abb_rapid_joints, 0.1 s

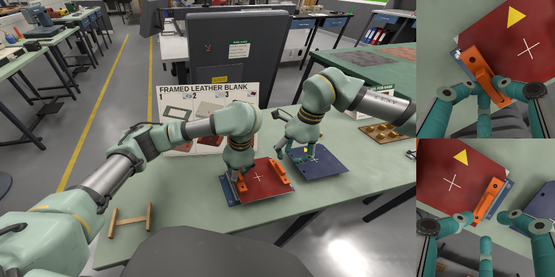R joints 94 37 -90 97 -120 110 -89, 515 -181 998, -3 3 -100, 39 -92 -4, 37, tips 0 -27 146, 23 13 146, -23 14 146. L joints 70 11 -69 104 123 -136 -111, 444 -20 945, 3 -7 -100, 38 -92 7, 8, tips 0 18 147, 5 -7 144, -7 -7 143. Torso joints 385. Base. Camera 108 14 1424, 71 14 -69, 19 -98 0
T_ROB_R: MoveAbsJ [93.7,36.9,-90.5,96.6,-120.5,110.2,-89.1], vmax, fine, tool0;
T_ROB_R: g_MoveTo 37.3;
T_ROB_R: Set_thumb [0.0,-26.6,146.3];
T_ROB_R: Set_index [22.8,13.1,146.4];
T_ROB_R: Set_middle [-23.2,13.8,146.3];
T_ROB_L: MoveAbsJ [69.7,10.7,-68.8,103.7,122.7,-135.9,-111.0], vmax, fine, tool0;
T_ROB_L: g_MoveTo 7.6;
T_ROB_L: Set_thumb [0.0,17.6,146.5];
T_ROB_L: Set_index [4.6,-6.8,144.4];
T_ROB_L: Set_middle [-6.8,-6.6,143.0];
Set_torso [385.3];
Set_base [0.0,0.0,0.0];

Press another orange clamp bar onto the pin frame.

T_ROB_R: g_MoveTo 37.9;
T_ROB_R: Set_thumb [0.0,-27.4,146.8];
T_ROB_R: Set_index [22.7,13.5,146.3];
T_ROB_R: Set_middle [-23.0,13.8,146.4];
T_ROB_L: MoveAbsJ [68.4,10.7,-68.6,103.6,121.2,-135.8,-111.7], vmax, fine, tool0;
T_ROB_L: g_MoveTo 0.0;
T_ROB_L: Set_thumb [0.0,-2.7,136.1];
T_ROB_L: Set_index [-11.5,9.1,129.4];
T_ROB_L: Set_middle [6.6,4.4,132.7];
Set_base [0.1,0.0,0.0];
